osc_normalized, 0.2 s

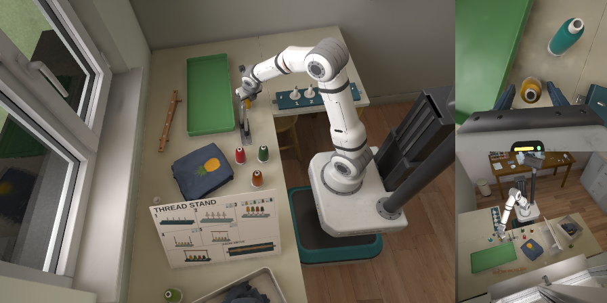R 405 -411 855, 13 -30 -94, -91 -40 0, 66. Base. Camera 439 497 1907, 6 -52 -85, -99 7 -11

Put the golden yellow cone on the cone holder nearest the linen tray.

[0.000, 0.000, -0.002, -0.001, -0.014, 0.000, 0.28, 0.000, 0.000, 0.000]
